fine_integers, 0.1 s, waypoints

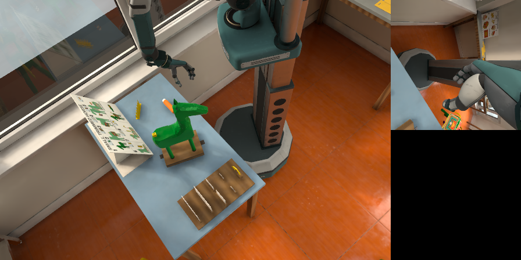R 340 -26 941, -17 53 -83, -83 -53 -17, 56, tips 15 11 124, 21 82 125, 4 82 125. Base. Camera 285 900 2108, 4 -48 -88, -97 18 -14
33956,-2564,94081,-23716,12270,5703,5621,1488,1090,12411,2081,8203,12514,387,8218,12502,0,0,0

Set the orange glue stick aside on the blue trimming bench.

33951,-2560,92838,-23713,12273,5704,5556,1494,1101,12413,2061,8197,12485,389,8187,12482,-92,0,9
